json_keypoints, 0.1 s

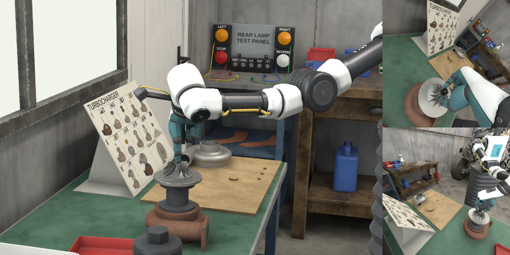R 595 -297 205, 0 0 -100, -36 -93 0, 14, tips 14 26 124, 15 67 125, 7 44 66, -10 42 58, -22 40 53. Base. Camera 1161 1075 655, -39 -89 -25, -92 40 2
{"arm": {"points": [594.9, -297.2, 325.3, 601.3, -281.2, 205.4, 589.0, -313.0, 205.3], "thumb": [14.0, 26.3, 124.0], "index": [15.2, 67.0, 124.9], "middle": [6.5, 43.9, 66.0], "ring": [-10.5, 42.0, 58.5], "little": [-21.8, 40.4, 52.7]}, "base": [0.0, 0.0, 0.000]}

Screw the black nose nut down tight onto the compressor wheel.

{"arm": {"points": [593.4, -296.8, 325.5, 596.2, -278.8, 205.6, 590.7, -314.3, 205.5], "thumb": [14.4, 25.0, 123.9], "index": [14.4, 68.8, 125.5], "middle": [6.5, 43.5, 71.5], "ring": [-10.5, 41.0, 62.5], "little": [-20.9, 39.3, 57.3]}, "base": [-0.1, -0.1, 0.000]}
